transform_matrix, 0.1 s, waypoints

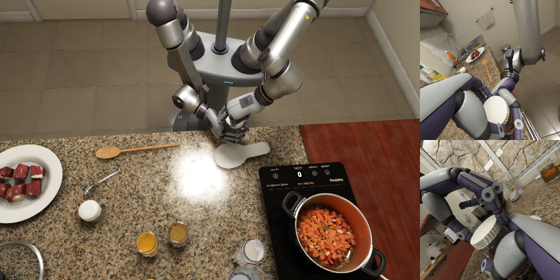R 484 183 66, -25 95 -18, 97 26 1, 17, tips 17 27 134, 24 64 135, 5 56 135, -13 68 131. L 498 140 120, -2 -1 -100, -44 90 0, 55, tips 22 -12 137, 26 -86 138, 5 -82 137, -11 -28 70. Camera 1029 120 945, -47 -5 -88, -21 98 6
right matrix: -0.059 0.965 -0.254 0.484 0.167 0.261 0.951 0.183 0.984 0.014 -0.177 0.066; gripper: 0.017; thumb: 0.017 0.027 0.134; index: 0.024 0.064 0.135; middle: 0.005 0.056 0.135; ring: -0.013 0.068 0.131
left matrix: -0.896 -0.444 -0.018 0.498 -0.444 0.896 -0.008 0.140 0.020 0.001 -1.000 0.120; gripper: 0.055; thumb: 0.022 -0.012 0.137; index: 0.026 -0.086 0.138; middle: 0.005 -0.082 0.137; ring: -0.011 -0.028 0.070

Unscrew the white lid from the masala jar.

right matrix: -0.028 0.997 -0.072 0.492 0.177 0.076 0.981 0.184 0.984 0.015 -0.179 0.067; gripper: 0.002; thumb: 0.020 0.053 0.128; index: 0.023 0.051 0.131; middle: 0.005 0.051 0.132; ring: -0.013 0.063 0.130
left matrix: -0.635 -0.773 -0.014 0.498 -0.773 0.635 0.000 0.141 0.009 0.011 -1.000 0.121; gripper: 0.040; thumb: 0.023 -0.054 0.127; index: 0.024 -0.065 0.133; middle: 0.005 -0.063 0.131; ring: -0.011 -0.027 0.070
